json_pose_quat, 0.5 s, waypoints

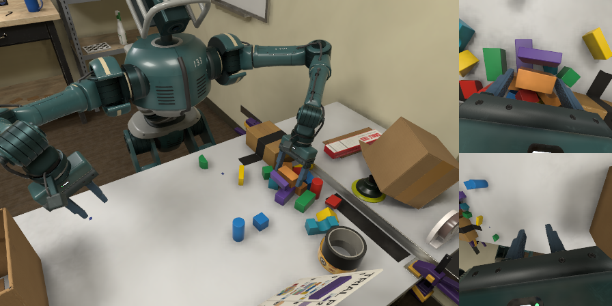R 452 -371 232, -5 30 -95, 16 -94 -31, 40. L 466 195 59, 2 -25 -97, -100 -7 -1, 84. Base. Camera 999 -353 744, -67 41 -63, 52 85 0
{"right": {"position": [0.452, -0.371, 0.232], "rotation": [0.154, -0.985, -0.082, 0.014], "gripper": 0.040}, "left": {"position": [0.466, 0.195, 0.059], "rotation": [0.083, 0.726, -0.676, 0.093], "gripper": 0.084}, "base": [0.000, 0.000, 0.000]}

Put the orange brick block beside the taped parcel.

{"right": {"position": [0.452, -0.371, 0.231]}, "left": {"gripper": 0.058}}
